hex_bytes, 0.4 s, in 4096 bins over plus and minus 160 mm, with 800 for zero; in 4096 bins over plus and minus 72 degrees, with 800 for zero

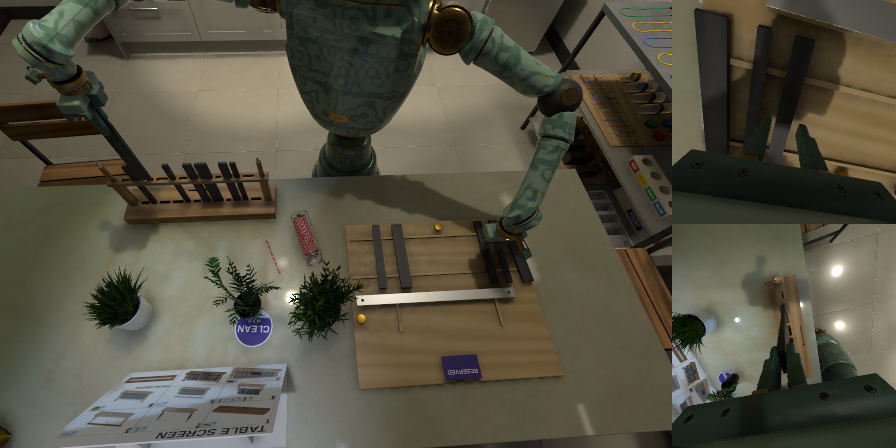R -552 631 607, 0 100 -2, -6 2 100, 9. L 505 960 447, 1 100 1, -100 1 -6, 35. Base. Camera 1013, 2 88 48, 100 -2 0

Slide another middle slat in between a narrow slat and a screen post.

80984C8B3800800800FFF81180A9337FD7FA801FFF800800800
